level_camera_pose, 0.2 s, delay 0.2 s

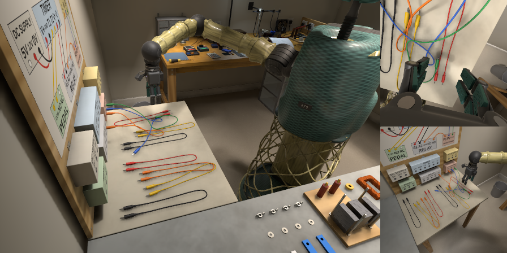R -167 563 972, -3 100 0, -35 -1 94, 73. Base. Camera 676, 2 61 80, 100 -3 0
R458641493497600500465499594073 B500500500

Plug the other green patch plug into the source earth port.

R479650494499600500462500593078
